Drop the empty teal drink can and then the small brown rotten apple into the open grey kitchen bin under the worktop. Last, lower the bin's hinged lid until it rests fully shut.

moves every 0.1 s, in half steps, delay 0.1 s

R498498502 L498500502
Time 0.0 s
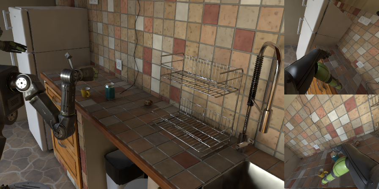C522 R420604586467535588592492538096t515488623i521606624m504606625r487607622l472604602e401664528 L302589663586540531536496407096t515512623i521394624m504394625r487393622l472396602e207607644

R501498506498502500500
R503500515492506500500
R510504529485514501500
R518508541479522502500
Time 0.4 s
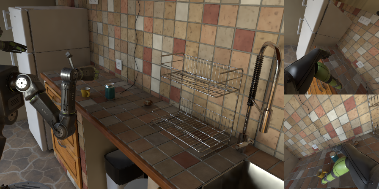C522 R421604588470539587593494535096t515488623i521606624m504606625r487607622l472604602e402663527 L302589663586540532536496407096t515512623i521394624m504394625r487393622l472396602e208607644

R522512552475526501500
R525514556473528500500
R526520559475528501500
R528526559475528501500
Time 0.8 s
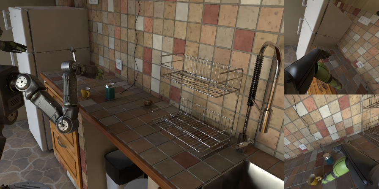C522 R428608599485554583598500518096t515488623i521606624m504606625r487607622l472604602e409654524 L302589663586540532536496407096t515512623i521394624m504394625r487393622l472396602e208607644

R526532561478530499500
R526540561478532495500 L496498499
R524550562483534494500
R522558560487536493500e533436519
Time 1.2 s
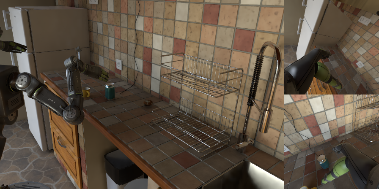C522 R435617612504567574600500495096t515488623i521606624m504606625r487607622l472604602e417641525 L302589663586540531536496407096t515512623i521394624m504394625r487393622l472396602e207607644

R521562556490534490500e531436525
R520562549492530490500e528442533
R516550538496522491500
R511534525499516494500
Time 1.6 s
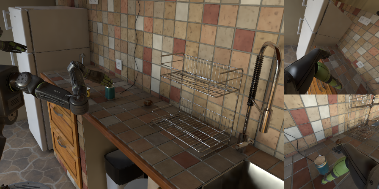C522 R441630624524571565596493472096t515488623i521606624m504606625r487607622l472604602e423628531 L302589663586540532536496407096t515512623i521394624m504394625r487393622l472396602e207607644

R504518511
R500504502500502498500
hold
R497496497500500500500
